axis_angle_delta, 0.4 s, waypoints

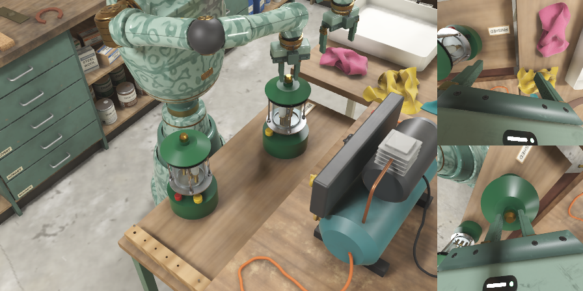R 426 75 299, 0 0 -100, 69 72 0, 34. L 461 304 308, 0 0 -100, 33 94 0, 110. Base. Camera 1049 -919 1209, -48 50 -72, 77 64 -6

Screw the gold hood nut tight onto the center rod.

right position: 0.0 0.0 0.1; rotation: 0.01 0.00 1.00 55.0
left position: 0.0 0.0 0.0
base: 0.0 0.0 0.0
